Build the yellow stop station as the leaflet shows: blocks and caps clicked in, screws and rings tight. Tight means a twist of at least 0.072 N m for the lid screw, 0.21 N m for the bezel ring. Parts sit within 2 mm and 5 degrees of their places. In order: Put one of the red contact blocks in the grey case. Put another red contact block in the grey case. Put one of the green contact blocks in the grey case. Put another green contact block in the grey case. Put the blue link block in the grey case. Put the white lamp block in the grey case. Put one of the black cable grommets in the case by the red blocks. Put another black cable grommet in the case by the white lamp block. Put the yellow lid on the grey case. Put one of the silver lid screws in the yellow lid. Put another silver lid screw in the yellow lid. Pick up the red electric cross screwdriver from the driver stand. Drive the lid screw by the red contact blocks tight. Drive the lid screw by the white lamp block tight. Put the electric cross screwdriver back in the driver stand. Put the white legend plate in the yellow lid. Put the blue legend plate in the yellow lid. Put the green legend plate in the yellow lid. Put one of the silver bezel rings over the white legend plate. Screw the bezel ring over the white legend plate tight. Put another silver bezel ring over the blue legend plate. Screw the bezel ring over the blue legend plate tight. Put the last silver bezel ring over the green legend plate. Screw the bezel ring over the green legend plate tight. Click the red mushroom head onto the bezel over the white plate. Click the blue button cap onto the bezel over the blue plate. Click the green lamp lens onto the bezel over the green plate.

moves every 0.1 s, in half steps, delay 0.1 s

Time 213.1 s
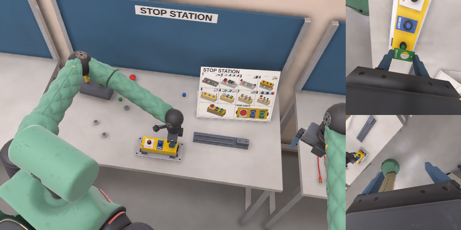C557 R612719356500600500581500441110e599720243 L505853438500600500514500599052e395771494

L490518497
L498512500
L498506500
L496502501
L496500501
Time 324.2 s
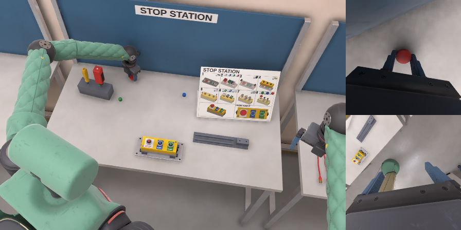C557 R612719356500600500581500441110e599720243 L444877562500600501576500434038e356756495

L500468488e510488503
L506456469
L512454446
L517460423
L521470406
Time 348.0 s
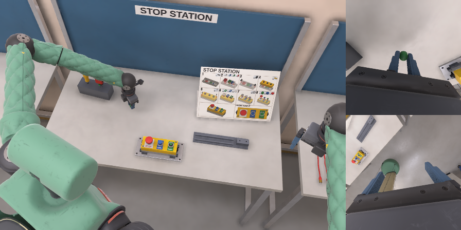C557 R612720356500600500581500441110e599720243 L452862496500600501555501416021e344744493

Re504498514 L566474426e579494515
L568474424e583494514
L568474422e587496512
L567474420e588496510
L565474420e588496508
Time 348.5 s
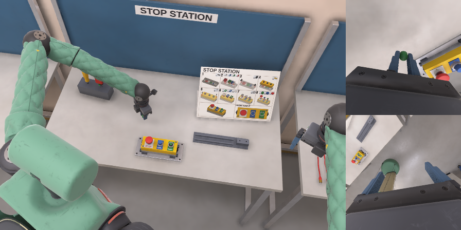C557 R612719356500600500581500441110e599721243 L472856475500600501555501416021e364742497

L563474420e591500503
L565470420e595498500
L565474420e595498498
L569474421
L564488424
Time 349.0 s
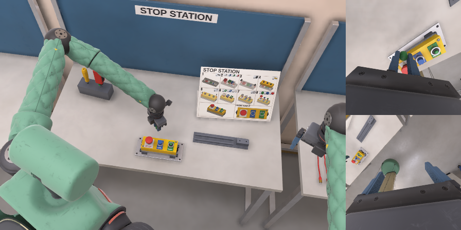C557 R612719356500600500581500441110e599720243 L491849454500600501555501416021e387740497

L562492426
L548506443
L529518463e557520490
L510518482e533518493
L499514494e521514495
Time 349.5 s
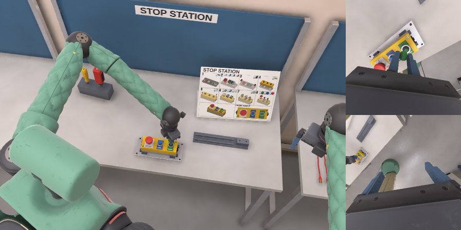C557 R612720356500600500581500441110e599721244 L504851439500600501555501416021e404743495

L496514499
L498516500
L498512500
L498506500
L498502500
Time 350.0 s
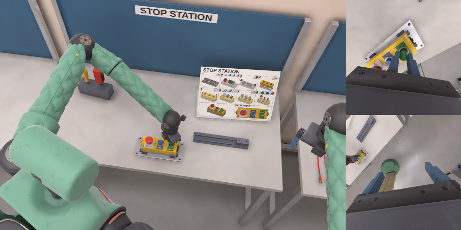C557 R612719356500600500581500441110e599721243 L504855439500600501555500416021e405745494

L498500500
L498500500
hold
hold
hold
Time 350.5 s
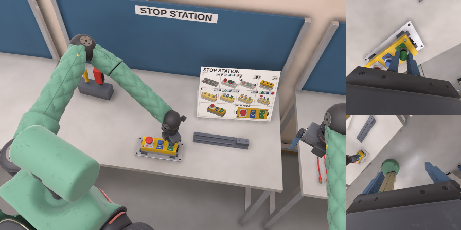C557 R612719356500600500581500441110e599721243 L504856439500600501555501416021e405746494

L495502497
L495506497
L496506499
L498502500
L496500501
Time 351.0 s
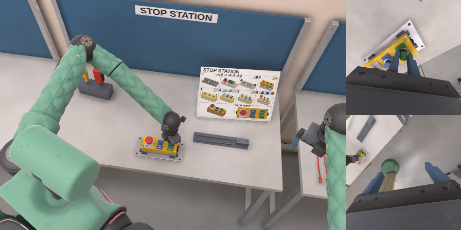C557 R612719356500600500581500441110e599721243 L504857439500600501555501416021e405747494

L494500499
L495500497
L497500496
L498504498
L498506500
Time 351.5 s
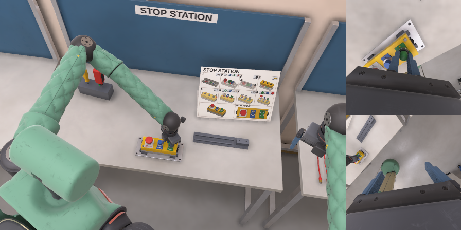C557 R612719356500600500581500441110e599721243 L504858439500600501555501416021e405747494

L496510501
L496510501
hold
hold
L496496501
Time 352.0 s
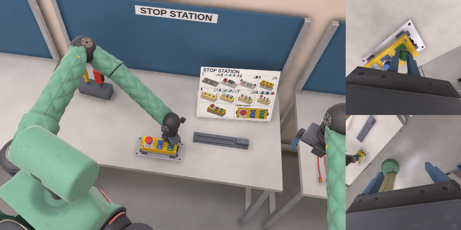C557 R612719356500600500581500441110e599721244 L504859439500600501555500416021e405748494

L496486501
L498484498
L498486498
hold
hold
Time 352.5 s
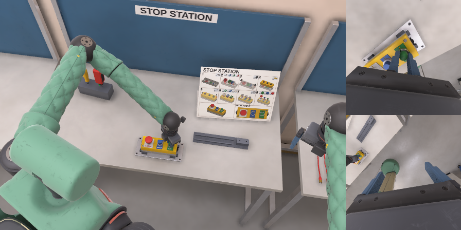C557 R612719356500600500581500441110e599721243 L504858439500600500555500416021e405747494

hold
L498494500
hold
L498502500
L498510498
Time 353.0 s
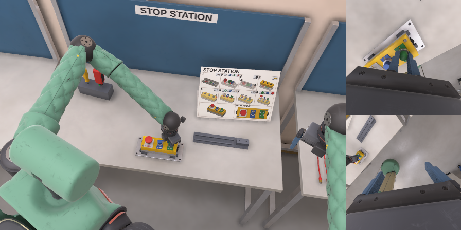C557 R612719356500600500581500441110e599721243 L504858439500600500555500416021e405748494

L498512498
L498510500
hold
hold
L498506500
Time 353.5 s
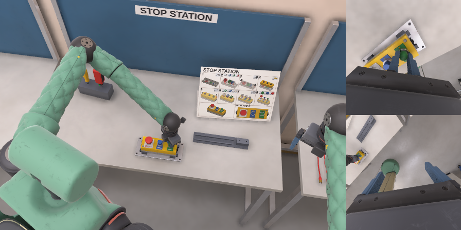C557 R612719356500600500581500441110e599721244 L504859439500600501555501416021e405748494

L498502500500500500514
L498500500500500500509
hold
hold
L494494499
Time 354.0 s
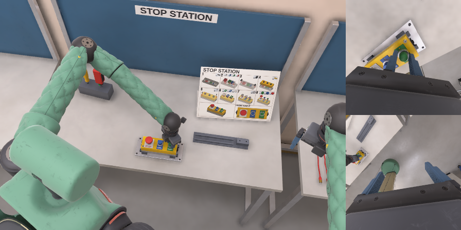C557 R613720356500600500581500441110e599721243 L504860439500600500555501416030e405749494

L494480499
L496462499500500498530
Re504496512 L496440499e500466500
L496426499500500500500
L496420499
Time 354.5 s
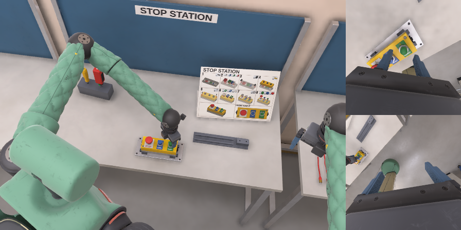C557 R612719356500600500581500441110e599720243 L504848439501600501554500416060e403741495

L496422501
L498418500
L498420500
L498440500e503470495
L498464500
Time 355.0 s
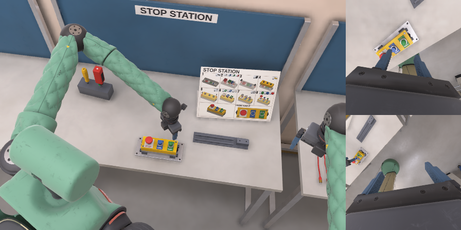C557 R612719356500600500581500441110e599720243 L504828439500600501555500416060e399730495

L498482500
hold
hold
hold
hold
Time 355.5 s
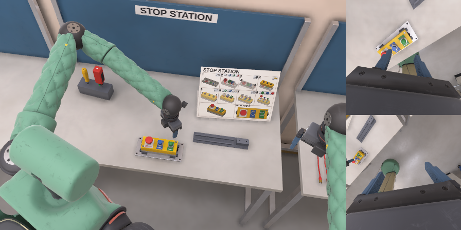C557 R612720356500600500581500441110e599720243 L504826439500600501555500416060e398728494

hold
hold
hold
hold
hold
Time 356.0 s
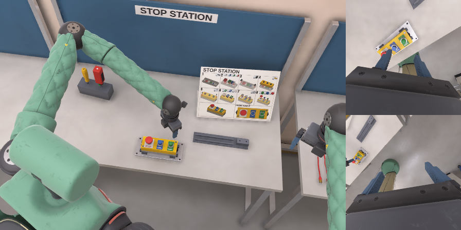C557 R612719356500600500581500441110e599720243 L504826439500600501555500416060e398728494

hold
hold
hold
hold
hold
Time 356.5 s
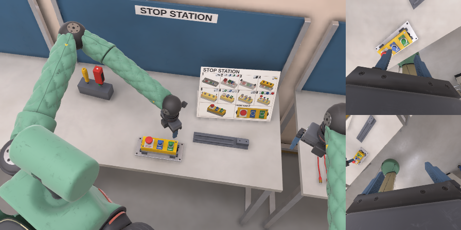C557 R612719356500600500581500441110e599720243 L504826439500600501555500416060e398728494

done
